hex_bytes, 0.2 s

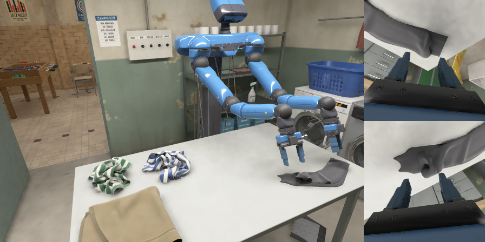R 479 546 793, 18 89 -42, 98 -17 6, 60. L 742 551 899, 18 89 -42, 72 17 67, 60. Base. Camera 1476, -1 39 92, 100 3 0

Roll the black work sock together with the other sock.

8008008008008008005B68038017F68008008005D8800800800
